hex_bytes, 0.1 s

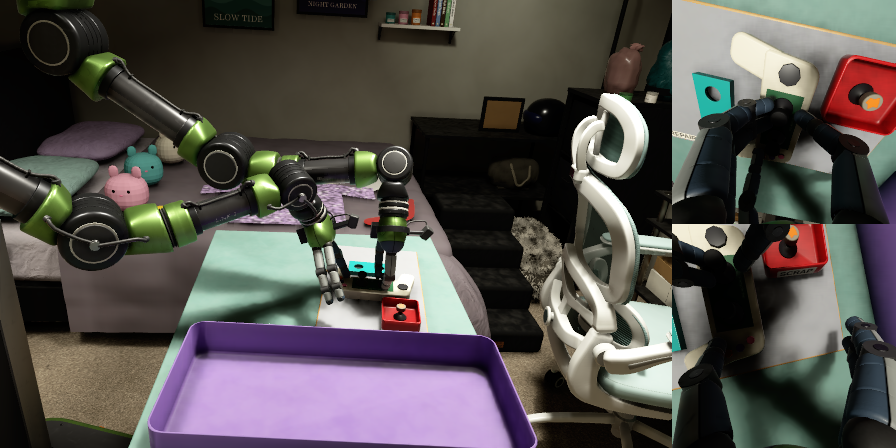R 38 540 919, 39 89 -24, -18 -18 -97, 126, tips 0 -75 145, 12 74 147, -12 74 147. L 133 546 958, -2 99 12, 2 12 -99, 22, tips 0 20 145, 12 -19 146, -12 -19 147. Base. Camera 1399, 2 41 91, 100 -5 0

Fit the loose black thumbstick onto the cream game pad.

8008008008008008000008008008008008008008008008007FA7F97AC800800800C7B8007F4803800815802800800800800800800
